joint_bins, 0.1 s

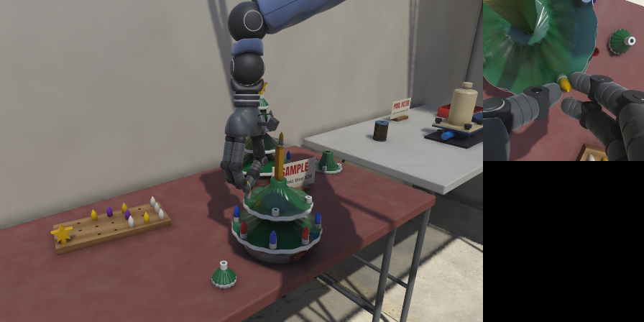R joints 89 76 -113 109 -64 2 57, 565 -522 900, -5 19 -98, 43 89 15, 2, tips 0 -13 176, 15 15 178, -15 8 176. Torso joints 839. Base. Camera 337 239 1268, 28 -89 -37, -95 -30 0

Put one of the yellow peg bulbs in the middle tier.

128 128 128 128 128 128 128 3 128 126 129 128 130 129 128 128 128 128 128 128 128
